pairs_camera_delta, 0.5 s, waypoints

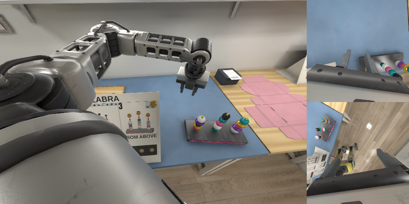R 437 51 -57, 0 67 74, 72 51 -47, 110. L 159 -50 511, 10 47 88, 93 28 -25, 42. Base. Head 44 48. Camera 515, 0 -67 -74

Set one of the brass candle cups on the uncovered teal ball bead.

L: position x=-182 y=-28 z=+67 rotation rx=-6.6 ry=-7.5 rz=-4.3 | base forward=+0 left=+0 turn_left=+0.0 | head pan=-0.1 tilt=+0.0
